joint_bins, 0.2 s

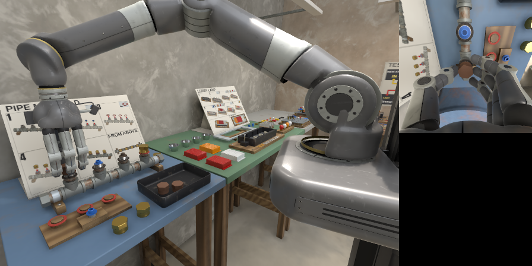R joints 8 53 48 74 -63 82 -142, 685 219 968, 0 0 -100, -95 33 0, 30, tips 0 -27 176, 30 19 178, 0 26 179, -30 20 178. Torso joints 758. Base. Camera 119 510 1199, 45 -85 -27, -88 -47 -1

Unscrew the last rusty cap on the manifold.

128 129 130 127 126 130 118 49 128 125 128 128 128 127 128 132 129 128 128 127 128 128 128 128
